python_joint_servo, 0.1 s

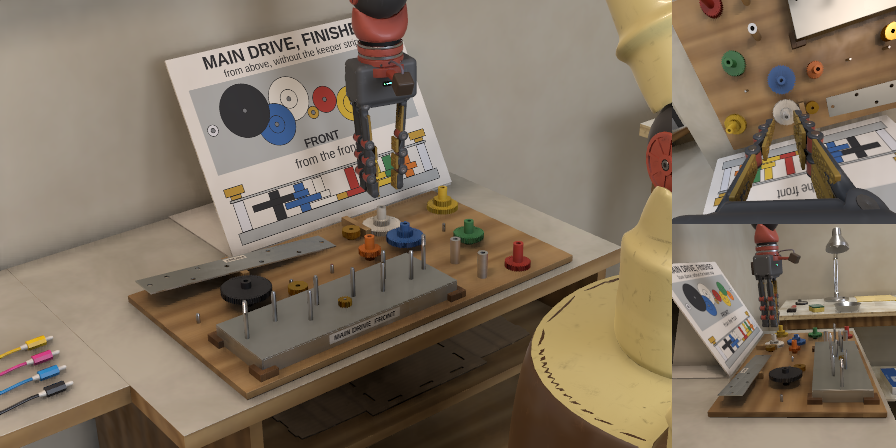R joints 31 40 21 71 0 48 0, 627 -361 94, -1 0 -100, 52 85 0, 31. Torso joints 267. Camera -222 885 732, 54 -72 -43, -81 -59 -3
arm.servo_j([0.545, 0.699, 0.361, 1.247, -0.001, 0.834, 0.007])
arm.gripper.move(0.031)
torso.move(0.267)

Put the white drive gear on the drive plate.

arm.servo_j([0.543, 0.690, 0.368, 1.259, 0.006, 0.817, 0.004])
